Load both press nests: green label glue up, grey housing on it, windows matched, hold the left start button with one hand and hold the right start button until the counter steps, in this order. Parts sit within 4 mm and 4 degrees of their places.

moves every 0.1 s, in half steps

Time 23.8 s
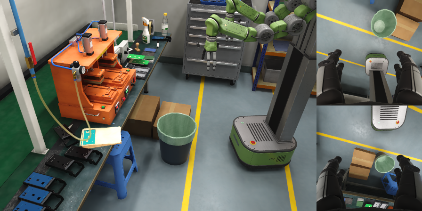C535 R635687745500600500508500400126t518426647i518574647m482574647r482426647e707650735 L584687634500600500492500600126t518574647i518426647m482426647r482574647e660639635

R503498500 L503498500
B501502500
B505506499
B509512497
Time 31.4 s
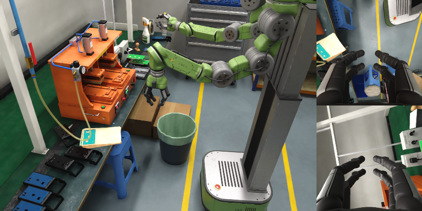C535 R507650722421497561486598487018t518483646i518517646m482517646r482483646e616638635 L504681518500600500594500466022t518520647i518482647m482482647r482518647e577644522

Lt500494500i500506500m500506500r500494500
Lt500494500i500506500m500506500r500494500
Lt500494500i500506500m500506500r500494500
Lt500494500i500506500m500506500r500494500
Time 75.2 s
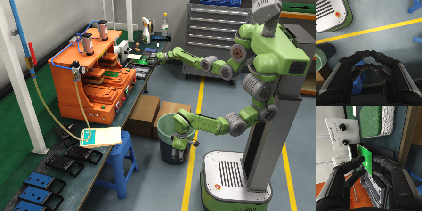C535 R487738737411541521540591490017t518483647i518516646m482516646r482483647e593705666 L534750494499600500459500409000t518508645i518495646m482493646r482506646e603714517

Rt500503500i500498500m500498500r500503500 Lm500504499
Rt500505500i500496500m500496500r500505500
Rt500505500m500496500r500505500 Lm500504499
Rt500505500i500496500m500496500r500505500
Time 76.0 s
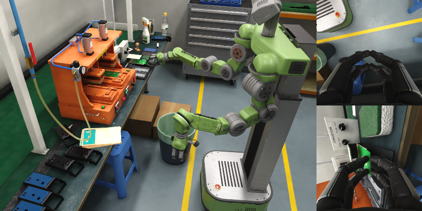C535 R487739736411541521539591490000t518493647i518509647m482508647r482492647e594705666 L534750494499600500459500409000t518508645i518495646m482494646r482506646e603714517

Rt500501499i500499499m500499499r500502499
Rt500505497i500493496m500493496r500507496
Rt500509495i500487493m500487493r500513493
Rt500512495i500484493m500483492r500516492
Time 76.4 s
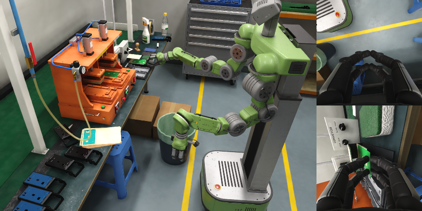C535 R487739736411541521539591490000t518494646i518507645m482507646r482494646e593705666 L534750494500600500459500409000t518508645i518495646m482494646r482506646e603714517

Rt500511495m500485493
R503496500i500486494
R503492500i500486493
R503482500
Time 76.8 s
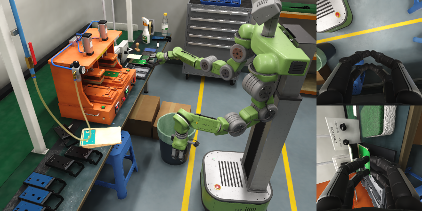C535 R487738737411540521539591490000t518494646i518506646m482506646r482494646e593704666 L534750494499600500459500409000t518508645i518495646m482494646r482506646e603714517

R503474500
R507460498
R511448497
R520438494
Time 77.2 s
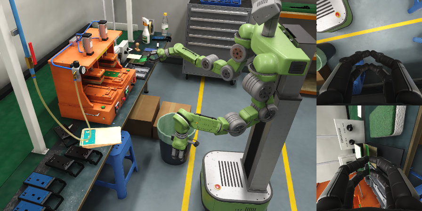C535 R489729737411541521539591490000t518495646i518506645m482506646r482495646e594702665 L534750495499600500459500409000t518508645i518495646m482494646r482506646e603714517

R528426491
R542418487
R552412483504498498500
R554414469514494497500
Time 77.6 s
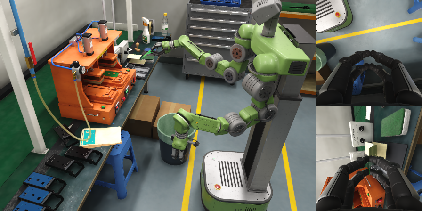C535 R498711733411541521540591493000t518495646i518506645m482506645r482495646e600698661 L534750495500600500459500409000t518508645i518495646m482494646r482506646e603714517

R547424450525490494500
R529442428545482487500
R513456410562476484500
R501468397572472482500
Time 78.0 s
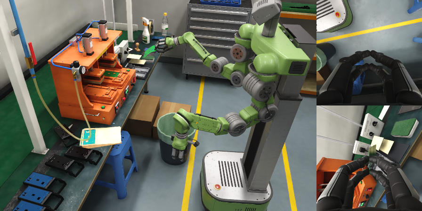C535 R503700717412541525547582532000t518495646i518506645m482506645r482495646e607699650 L534750494500600500459500409000t518508645i518495646m482494646r482506646e603714517

R494476393579468481500
R491480390581468480500 Lr500497499
R488482390581468480500
R487484391581470480500
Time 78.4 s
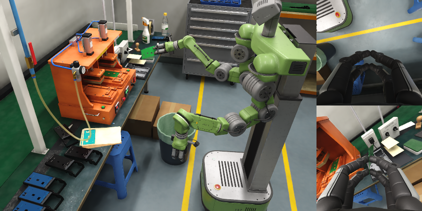C535 R501695694412538529543539581000t518495646i518506645m482506645r482495646e612705637 L534750494500600500459500409000t518508645i518495646m482494646r482507646e603714517

R487484394581470480500
R487486394580472479500 Lt500498499
R485486396580474479500
R483488399581474480500
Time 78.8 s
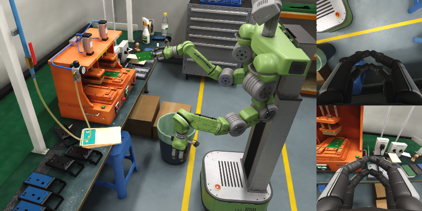C535 R498692671412533533526476594000t518495646i518506645m482506645r482495646e616709628 L534750494500600500459500409000t518508646i518495646m482494646r482507646e603714517

R481490397581476480500
R480492399580478479500
R477492399580480479500
R476494400581482478500
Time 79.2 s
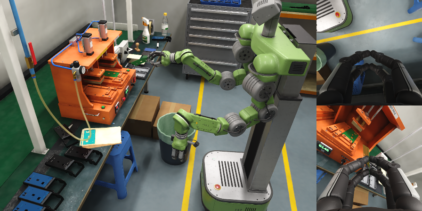C535 R493691651411526537507428569000t518495646i518506645m482506645r482495646e616712624 L534750494500600500459500409000t518508646i518495646m482494646r482507646e603714517

R473494403581484478500
R472496413574486479500
R475498427560488483500
R483498448542492487500
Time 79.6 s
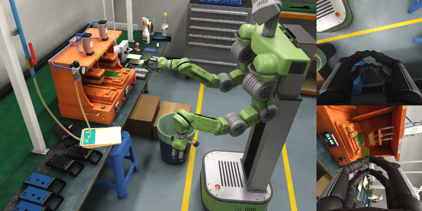C535 R486690630410519540487402517000t518495646i518506645m482506645r482495646e611713619 L534750494500600500459500409000t518508646i518495646m482494646r482507646e603714517

R491498469527496492500
R497498486514498497500
hold
Rt500511494i500488494
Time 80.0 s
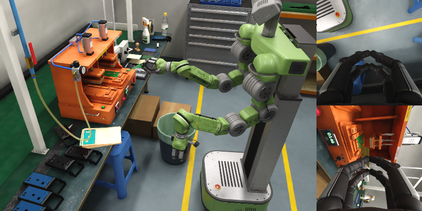C535 R485690627410517541484401507000t518495646i518506645m482506645r482495646e609713617 L534750494499600500459500409000t518508646i518495646m482494646r482507646e603714517

hold
hold
hold
R503500503
hold
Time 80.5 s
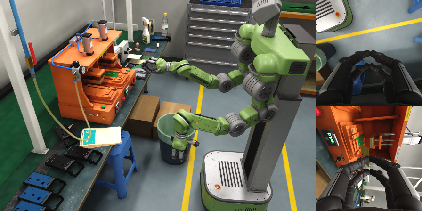C535 R485690628410517541484401507000t518495646i518506645m482506645r482495646e609713618 L534750494499600500459500409000t518508646i518495646m482494646r482507646e603714517

R503500503
Lr500496498
Lt500497499
hold
B503502505
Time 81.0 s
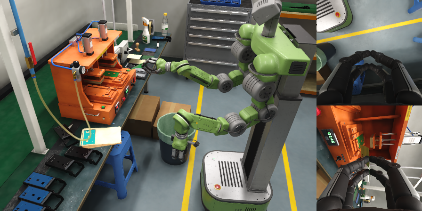C535 R485690628410517541484401507000t518495646i518506645m482506645r482495646e609713618 L534750494499600500459500409000t518508646i518495646m482494646r482506646e603714517

B510510519
B519521537
B526528550
B528530553
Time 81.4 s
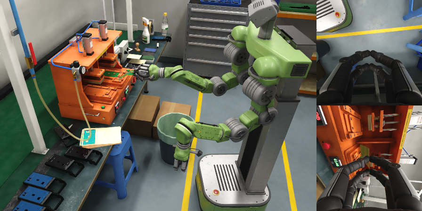C535 R471690599406517530484401506000t518495646i518506645m482506645r482495646e597713606 L535750472499600500470500405000t518508646i518495646m482494646r482506646e601714506

B525526546
R506496505 B516517530
hold
hold
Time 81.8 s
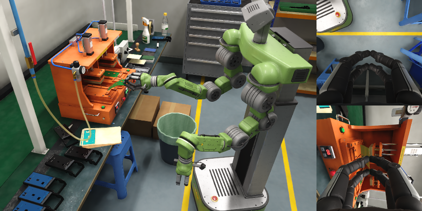C535 R463690580404517523483402504000t518495646i518506645m482506645r482495646e587713594 L536751458500600500477500403000t518508646i518495646m482494646r482506646e600714494

hold
hold
Lr500497499
hold
